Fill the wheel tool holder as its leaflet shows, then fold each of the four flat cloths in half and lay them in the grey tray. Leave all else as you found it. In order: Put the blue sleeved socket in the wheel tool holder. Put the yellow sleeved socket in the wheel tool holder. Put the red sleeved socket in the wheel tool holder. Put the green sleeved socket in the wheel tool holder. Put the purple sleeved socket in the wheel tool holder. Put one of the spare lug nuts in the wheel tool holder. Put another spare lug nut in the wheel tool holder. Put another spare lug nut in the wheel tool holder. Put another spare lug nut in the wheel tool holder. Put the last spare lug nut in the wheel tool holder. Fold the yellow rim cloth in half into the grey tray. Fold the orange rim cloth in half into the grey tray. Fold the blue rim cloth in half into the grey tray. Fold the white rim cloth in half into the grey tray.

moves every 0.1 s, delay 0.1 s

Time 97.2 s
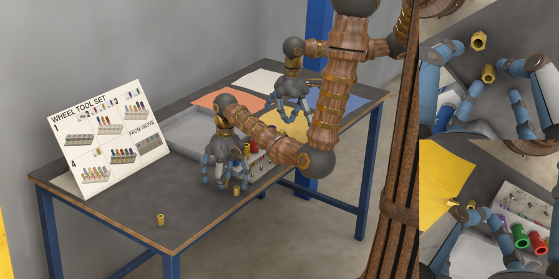C528 R576761781500600500419500442000t500491678i633500668m500508678r368500669e677696806 L515784709500600500468500405036t500530679i565500687m500473678r432500688e576715625

Li492500499r509500500
Li492500499r509500499
Li492500499r509500499
Li492500499r508500499
Li492500499r508500499
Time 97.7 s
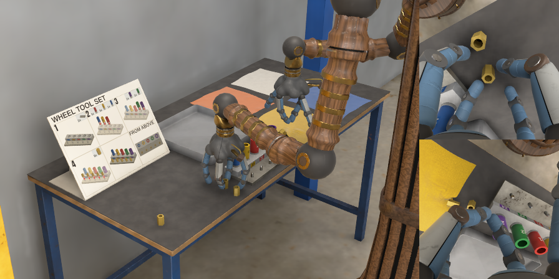C528 R576761781500600500419500442000t500491678i633500668m500508678r369500669e677696806 L515784709500600500468500405036t500529679i554500686m500473678r445500688e576715625

Lt500500499i492500498r508500499
Lt500499499i492500498r508500498
Li492500498r508500498
Lt500501500i492500498r508500498
Rt500502499 Lt500501501i492500498r508500498
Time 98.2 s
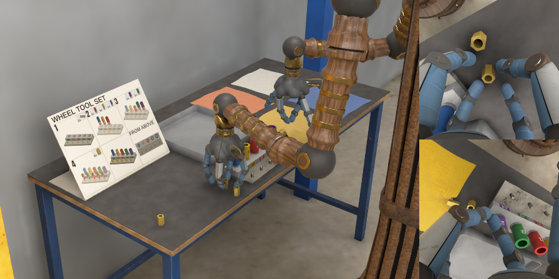C528 R576761781500600500419500442000t500491678i633500668m500508678r368500669e677696806 L515784709500600500468500405035t500529678i543500683m500473678r456500686e576715625

Li492500497r507500498
Li493500498r506500498
Li493500498
Lr503500498
hold
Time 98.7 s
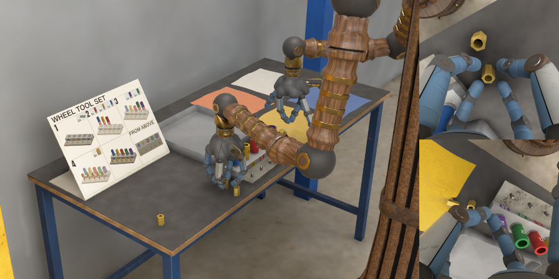C528 R576761781500600500419500442000t500491678i633500668m500508678r369500669e677696806 L515784709500600500468500405036t500530679i530500680m500473678r467500683e576715625

Lr502500498
Lr503500498
Lr503500498
L501500499501500501500r503500498
L501500499503500502500r502500499
L501500498505500502500
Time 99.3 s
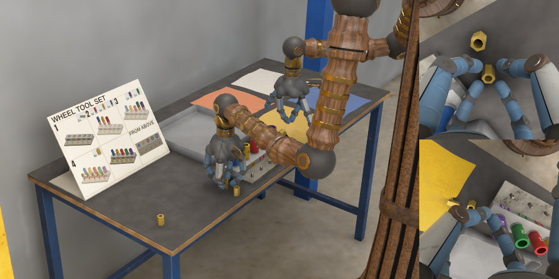C528 R576761781500600500419500442000t500491678i633500668m500508678r368500669e677696806 L515784709499600501468501405036t500530679i528500679m500473678r472500679e576715624

L501500497506500502500
L501500497506500503500
L502500498506501503500
L502500499505501502500
L502500498504500502500
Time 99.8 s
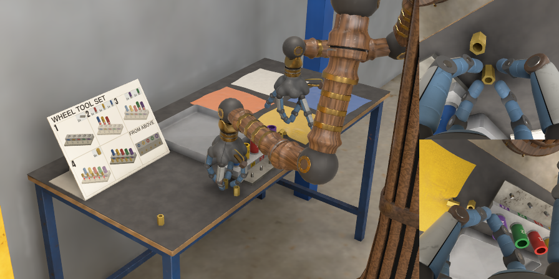C528 R576761781500600500419500442000t500491678i633500668m500508678r368500669e677696806 L515784709494599511467509406036t500530679i528500679m500473678r473500679e575712614

hold
hold
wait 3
L500500500
L499500500
hold
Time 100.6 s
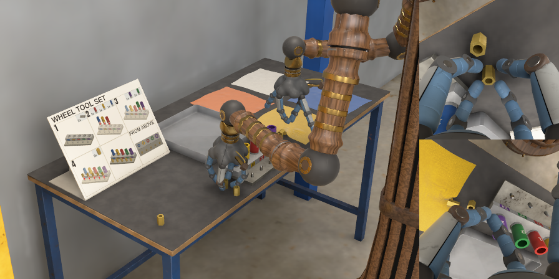C528 R576761781500600500419500442000t500491678i633500668m500508678r369500669e677696806 L515784709493599514467511406036t500530679i528500679m500473678r473500679e576711611

hold
hold
Lt500495501i497500500m500503500r503500500
hold
Lt500495500i497500500m500503500r503500500
Lt500495500i497500500m500503500r503500500
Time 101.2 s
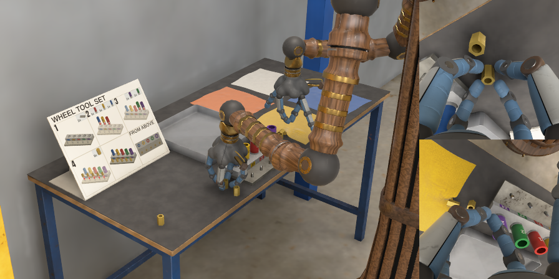C528 R576761781500600500419500442000t500491678i633500668m500508678r368500669e677696806 L515784709493599514467511406030t500525680i525500679m500476679r475500679e576711611

Lt500495500i497500500m500503500r503500500
Lt500495500i497500500m500503500r503500500
Lt500495500i497500500m500503500r503500500
Lt500495500i497500500m500503500r503500500
Lt500495500i497500500m500503500r503500500
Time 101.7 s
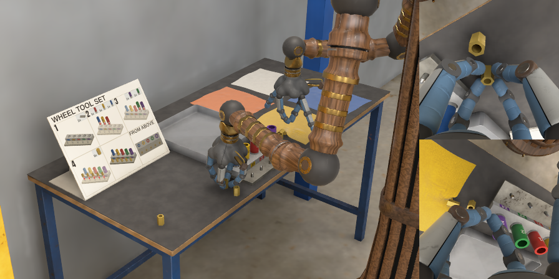C528 R576761781500600500419500442000t500491678i633500668m500508678r369500669e677696806 L515784709493599514467511406019t500518680i522500680m500479679r479500679e576711611

Lt500495499i497500500m499503500r503500500
Lt500494499i497500500r503500500
Lt500494499i497500500m499503500r503500500
L501499500t500494499i497500500r503500500
L501496500t500491497i497500500m500503500r503500500
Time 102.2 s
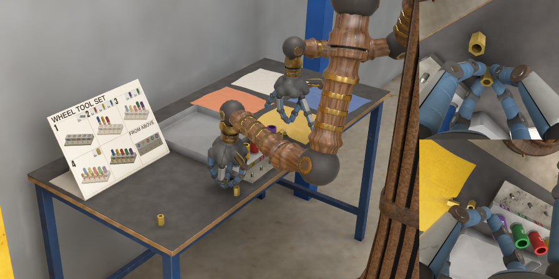C528 R576761781500600500419500442000t500491678i633500668m500508678r369500669e677696806 L515784709493599514467511406016t500514681i519500681m500478681r482500680e576711611

L501492499t500489494i497500500r503500500
L501487499
L501483499t500501499i497500500m500503500r503500500
L502478500500497500500t500503500i497500500m500503500r503500500
L504476501500493500500t500503499
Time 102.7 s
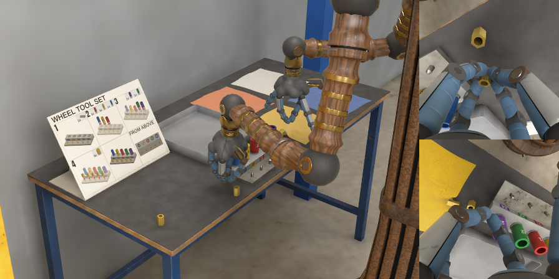C528 R576761781500600500419500442000t500491678i633500668m500508678r368500669e677696806 L515778709493599514468511406017t500510679i517500682m500474684r484500681e576711611

L511480505500490500500i496499499r504499499
L518485508500487500500t500499499i495499498r505499498
L522492510500486500500t500498500r506498497e505502505
L525497510500487499500
L525499510500487499500
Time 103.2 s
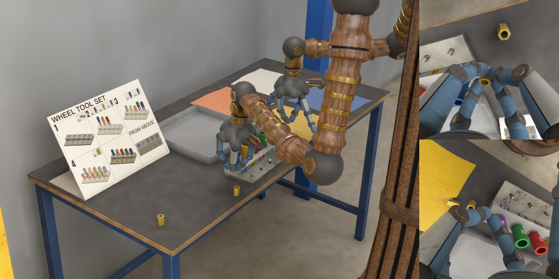C528 R577761781500600500419500442000t500491678i633500668m500508678r368500669e677696806 L523770713490599512489511401017t500511678i517501682m500474684r485500681e579712613

L524500511500487500500
L524500511500487500500
L524500510500488500500
L521502508500493499500
L517504506
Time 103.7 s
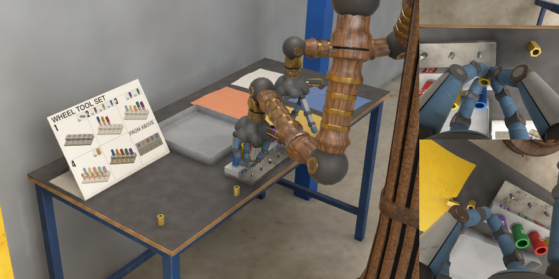C528 R577761781500600500419500442000t500491678i633500668m500508678r368500669e677696806 L536770719487599510513511401017t500510678i517501682m500474685r485500681e582714615

L510506503
L503506500
L501504499
hold
hold
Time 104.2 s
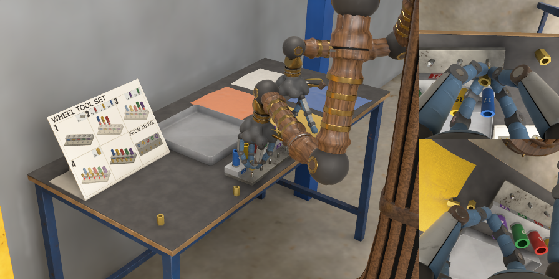C528 R576761781500600500419500442000t500491678i633500668m500508678r369500669e677696806 L539773720488599509513511401017t500510678i517501682m500474685r485500681e583714616

hold
L500500499502500500500
L500501498503500500500
L500501496504500499500
L500501495505500499500
L500502495506500499500
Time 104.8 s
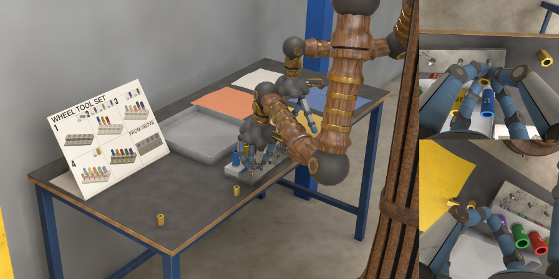C528 R577761781500600500419500442000t500491678i633500668m500508678r368500669e677696806 L539774720489598513513515402017t500510678i517501682m500474685r485500681e583713613

L501502496506500499500
L501501496505500499500
L500500498503500499500
L500500498
L501500499501500500500
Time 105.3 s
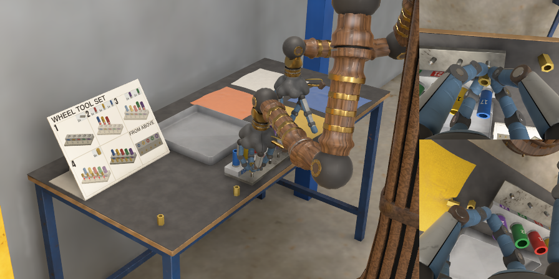C528 R576761781500600500419500442000t500491678i633500668m500508678r368500669e677696806 L539775718490597522514523404017t500510678i517501682m500474685r485500681e583711606

hold
hold
L501500499e496500501
L501501499
L501502500
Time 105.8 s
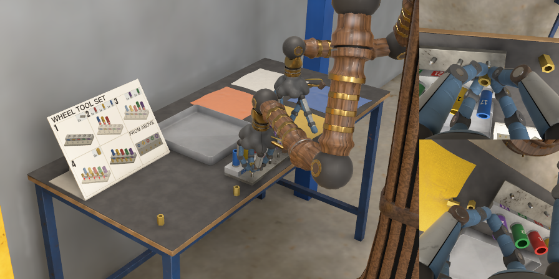C528 R577761781500600500419500442000t500491678i633500668m500508678r368500669e677696806 L539775718491597522514524404017t500510678i517501682m500474685r485500681e583710605

L501502500
L501503499
L501504499
L500504499
L500504500
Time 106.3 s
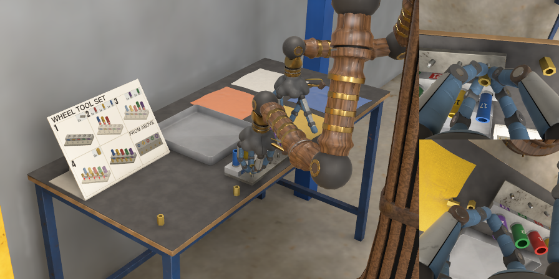C528 R576761781500600500419500442000t500491678i633500668m500508678r368500669e677696806 L539777718491597522514524404017t500510678i517501682m500474685r485500681e583710605

L501504500
L501504499
L501504499
L501503499
L501502499
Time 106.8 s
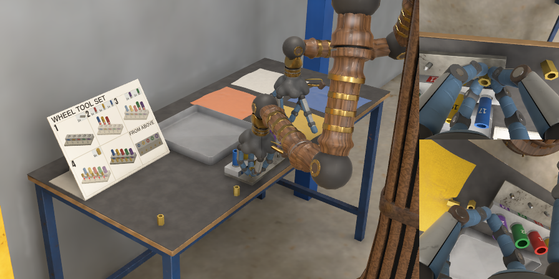C528 R576761781500600500419500442000t500491678i633500668m500508678r368500669e677696806 L539779718491597522514523404017t500510678i517501682m500474685r485500681e583710605

hold
hold
hold
Lt500504500i503500500m500497500r497500500
hold
Lt500504500i503499500m500497500r497500500
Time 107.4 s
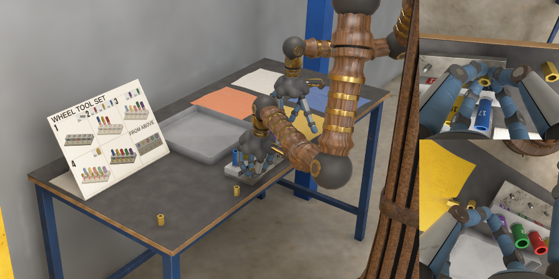C528 R576761781500600500419500442000t500491678i633500668m500508678r368500669e677696806 L539780718491597522514524404018t500511678i517501682m500473685r485500681e583710605

L500500500t500504500i503500500m500497500r497500500
Lt500504500i503500500m500497500r497500500
Lt500504500i503500500m500497500r497500500
Lt500504500i503500500m500497500r497500500
Lt500504500i503500500m500497500r497500500
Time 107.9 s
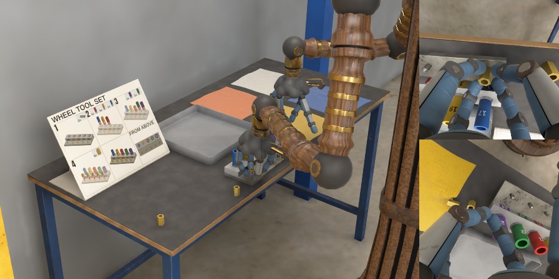C528 R576761781500600500419500442000t500491678i633500668m500508678r368500669e677696806 L539780718491597522514524404029t500518678i522500682m500469684r480500681e583710605

Lt500505500i503500500m500497500r497500500
Lt500506500i503500500m500497500r497500500
Lt500505501i503500500m500497500r497500500
Li503500500m500497500r497500500
L501499499i503500500m500497500r497500500
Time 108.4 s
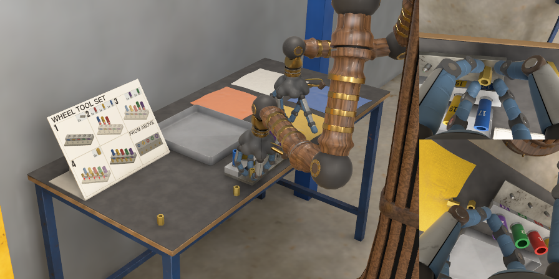C528 R576761781500600500419500442000t500491678i633500668m500508678r369500669e677696806 L539780718491597522514524404042t500526679i526500682m500464684r476500681e583710605

R500499500 L501495499i503500500m500497500r497500500
R500498502 L501490499i503500500m500497500r497500500
R500497504 L500485498i503500500m500497500r497500500
R499496505 L498481497i503500500m500497500r497500500
R499495507 L493478493498499500500i503500500m500497500r497500500
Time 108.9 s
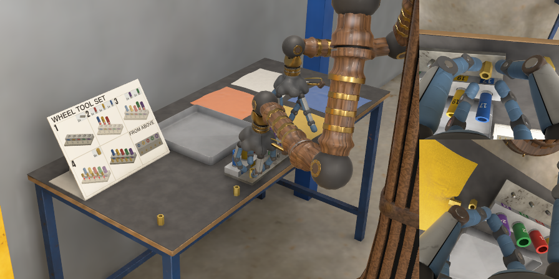C528 R576760782500600500419500442000t500491678i633500668m500508678r369500669e677696806 L539775718490597523514524404047t500527679i530500682m500460684r472500681e583710605

R498495508 L488477488495497501500i502500499m500497500
R498495509 L485477486494497501500m500497500r499500499e496503508
R498495508 L484479486494497501500i499500499m500497500
R498495507 L486482486494497501500i498500498m500497500r500500499
R499496505 L489485488495497501500m500497499r501500499
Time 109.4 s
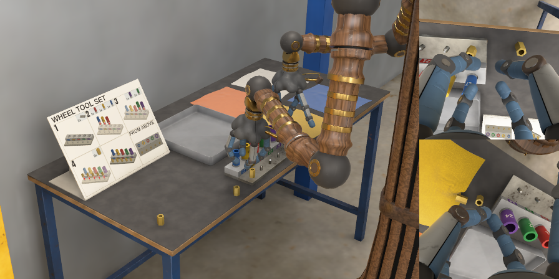C528 R575757787500600500419500442000t500491678i633500668m500508678r368500669e676695808 L531763711488598514518516403052t500527679i532500680m500456684r470500680e582711607

R500497504 L492489492496498501500m500497499
R500498503 L495492494497498501500m500497499
Lm500497499
Lm500497499
hold
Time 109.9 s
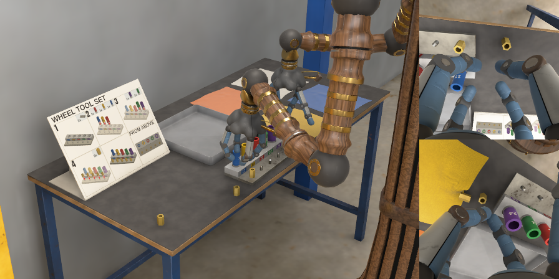C528 R574756789500600500419500442000t500491678i633500668m500508678r368500669e676694809 L528759707487599508521511403056t500527679i530500679m500451683r470500679e582712610

Lm500499499
L500499499t500501500r499500500
Lt500512504i511500504m500492501r488500504
Lt500535507i535500507m500472503r465500507
Lt500556505i556500505m500456501r445500505
Lt500563497i554500499m500455496r446500499
Li539500496m500465494r461500496
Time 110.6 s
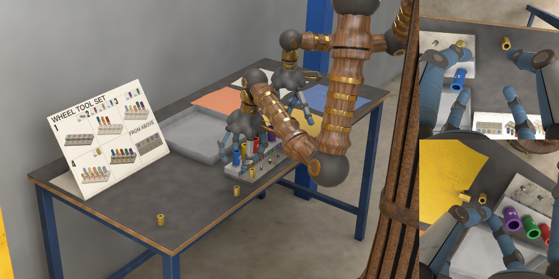C528 R574756789500600500419500442000t500491678i633500668m500508678r368500669e676694809 L528759707487599508521511403117t500562687i562500686m500425685r439500686e582712611

Lt500525494i529500493r471500493
hold
Lt500505498
Lt500504499
Rt500498501i503500498m500502501r501500501 Lt500503499
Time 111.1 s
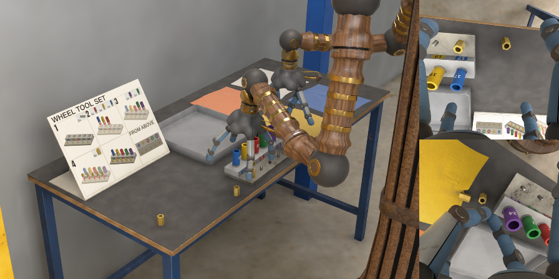C528 R574756789500600500419500442000t500491678i633500668m500508678r368500669e676694809 L528759707487599508521511403195t500609680i609500679m500390679r392500679e582712610

Rt500475508i499500501m500528509r506500504 Lt500501500
Rt500437511i491500505m500558511r514500507 Lt500498500
Rt500418503i482500509m500583503r518500508
Rt500427492m500573494r516500506
Rt500460491i486500506m500545492
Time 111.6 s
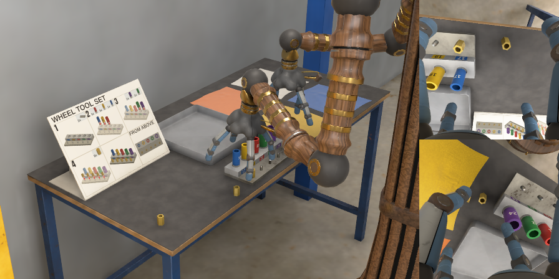C528 R574756789500600500419500442109t500432689i624500673m500560690r381500675e676694809 L528759707487599508521511403195t500610679i610500679m500390679r391500679e582712610

Rt500482493i491500503m500525492r504500502
Rt500494497
Rm500506497
hold
Rt500511500i495500500m500495500r505500500 L500500499t500495500i495500500m500505500r505500500
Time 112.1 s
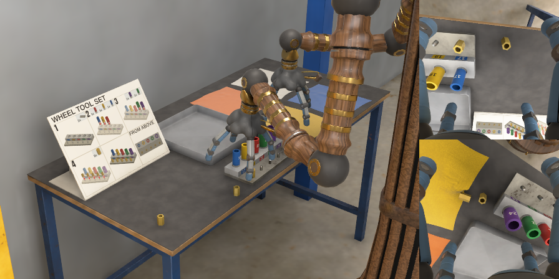C528 R574756789500600500419500442195t500389679i609500679m500610679r390500679e676694809 L528759707487599508521511403195t500610679i610500679m500390679r391500679e582712610

Rt500514500i490500500m500489500r511500500 L498500497t500489500i489500500m500511500r511500500
R500499500500501501500t500512500i488500500m500489500r511500500 L495500495t500489500i488500500m500511499r512500500
Rt500507500i489500500m500490500r511500500 L493500493t500491500i489500500m500509499r511500500
R501499500501501500500t500505500i489500500m500489500r511500500 L491500491t500494500i489500500m500510500r511500500
R501500500501502501500t500504500i489500500m500489500r511500500 L488500489t500495500i489500500m500511500r511500500
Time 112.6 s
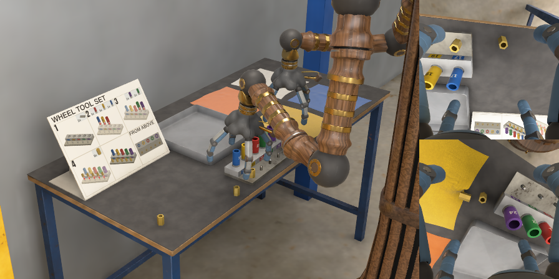C528 R574756789500600500418499443174t500404679i596500679m500597679r403500679e676694809 L526759706487599508521511403174t500597679i596500679m500403679r404500679e582712610

R500500500t500505500i489500500m500489500r511500500 L486500488t500494500i489500500m500511500r511500500
R500499500500502501500t500507500i489500500m500489500r511500500 L486500487t500493500i489500500m500511500r511500500
R500499500t500508500i488500500m500489500r511500500 L486501487t500492500i489500500m500511500r511500500e497497495
R500500500500502501500t500508500i488500500m500489500r511500500 L486501488t500492500i489500500m500511500r511500500e497498495
R500500500501502501500t500508500i488500500m500489500r511500500 L486500488t500492500i488500500m500511500r512500500
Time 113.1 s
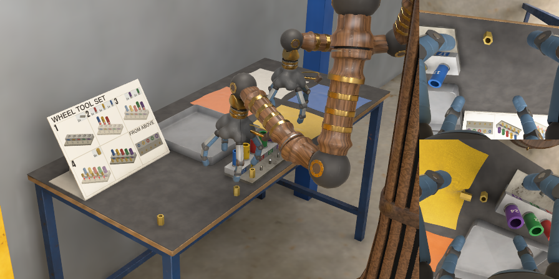C528 R574756790498600500416499445147t500414679i579500679m500580679r421500679e677695808 L518760700487599508521511403147t500586679i579500679m500420679r422500679e582711608

R500500501t500509500i488500500m500489500r511500500 L486500488t500491500i488500500m500512500r512500500
R500499501501501501500t500509500i488500500m500488500r512500500 L487500488t500491500i488500500m500512500r512500500
R500500501500502501500t500509500i488500500m500488500r512500500 L487500488t500491500i488500500m500512500r512500500
R501500500500502501500t500510500i488500500m500488500r512500500 L487500488t500490500i488500500m500512500r512500500
R501499500500502501500t500512500i488500500m500487500r513500500 L486500488t500489500i488500500m500512500r512500500
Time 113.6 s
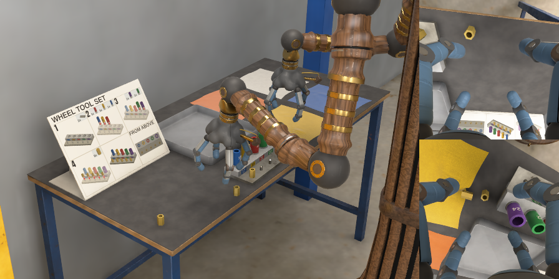C528 R573757790497600501415498448116t500428679i561500679m500563679r438500679e678695807 L510760693487599508521511403115t500572679i561500679m500437679r439500679e582711606

R500499500501502501500t500512500i487500500m500487500r513500500 L486500488t500488500i487500500m500513500r513500500
R500500501501502501500t500512500i487500500m500487500r513500500 L486501488t500487500i487500500m500513500r513500500e496499498
Rt500512500i487500500m500487500r513500500 L487501488t500487500i487500500m500513500r513500500
R500499500500501501500t500512500i487500500m500487500r513500500 L487500488t500487500i487500500m500513500r513500500
R500499500500502501500t500512500i487500500m500486500r514500500 L486500488t500486500i487500500m500513500r513500500
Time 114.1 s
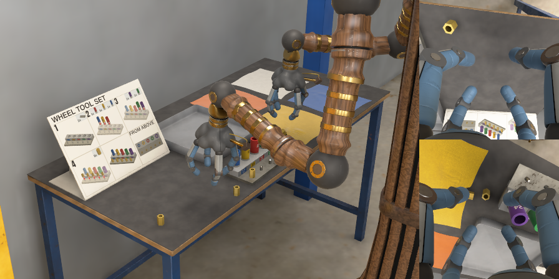C528 R573757791495600502413497451078t500447679i542500679m500544680r457500679e678696807 L502761687487599508521511403077t500553679i542500679m500456679r458500679e580710605

R500500501500502501500t500512499i487500499m500486499r514500499 L486500488t500486499i487500499m500513499r512500499
R500500501501502501500t500513500i494500499m500493499r507500499 L487500488t500486499i493500499m500507499r507500499
R500500500501502501500t500512500i494500499m500493499r506500499 L487500488t500487500i495500500m500506500r505500500
R501500500500501501500t500511500i497500500 L486500488500500501500t500499499i497500499m500503499r503500499
R501499500500501501500t500501499i497500499m500496499r504500499 L486500488t500497497i490500496m500511496r510500496
